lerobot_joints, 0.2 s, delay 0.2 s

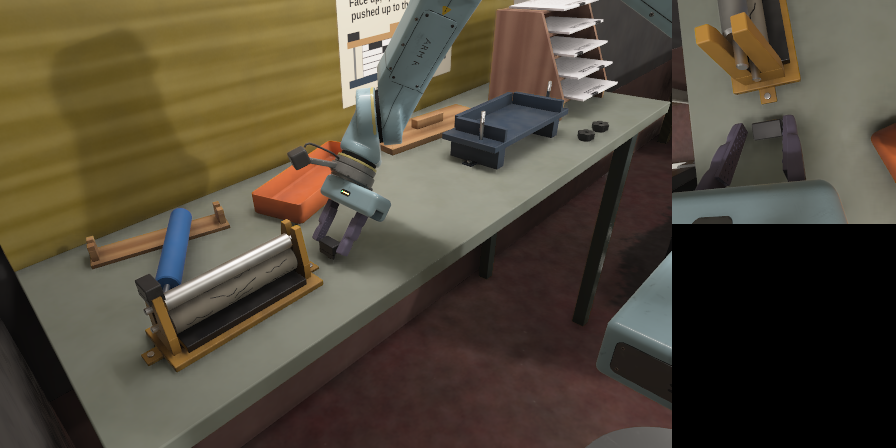R joints -25 48 -4 102 64 48 34, 545 322 31, 0 65 -76, 100 0 0, 43. Torso joints 423. Camera 65 682 410, 67 -54 -52, -66 -75 -7
{"j1.pos": -25.1, "j2.pos": 48.2, "j3.pos": -4.4, "j4.pos": 101.7, "j5.pos": 64.1, "j6.pos": 48.3, "j7.pos": 34.4, "grip.pos": 60, "t1.pos": 423.1}

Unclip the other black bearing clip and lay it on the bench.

{"j1.pos": -26.0, "j2.pos": 44.2, "j3.pos": -6.0, "j4.pos": 101.4, "j5.pos": 59.3, "j6.pos": 50.7, "j7.pos": 39.4, "grip.pos": 60, "t1.pos": 423.2}
